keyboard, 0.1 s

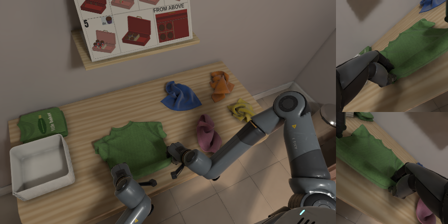R 110 922 402, -1 100 1, -48 -2 88, 0, tips 16 43 122, 24 58 125, 6 60 125, -13 52 121. L -86 918 310, -2 100 3, 45 3 -89, 0, tips 18 -42 122, 25 -59 125, 6 -58 124, -13 -52 121. Base. Camera 1757, 8 81 58, 100 -10 0

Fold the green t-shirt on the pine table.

R> d2 f4 s4 L> d2 f4 s4 x1
